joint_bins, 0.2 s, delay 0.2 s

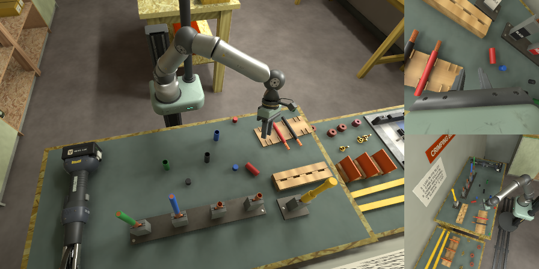R joints -25 30 28 77 -44 65 29, 562 373 1194, 50 -9 -86, 48 -80 36, 31. Torso joints 577. Base. Camera 958 6 1938, -51 12 -85, 21 98 1

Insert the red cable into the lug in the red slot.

122 131 131 131 122 121 168 71 128 128 128 128
